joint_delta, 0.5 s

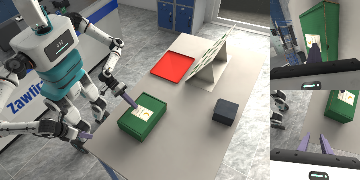R joints 57 73 -60 103 99 -70 -68, 462 -304 920, 16 42 -89, 98 0 17, 40. L joints 54 15 -78 94 7 -74 -18, 597 -13 881, 78 -12 -62, -61 9 -79, 0. Torso joints 382. Base. Camera 1012 -559 1818, -39 53 -75, 88 47 -12

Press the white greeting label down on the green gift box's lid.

R500500500501500500500500 L505505506518509485495501 B500500500
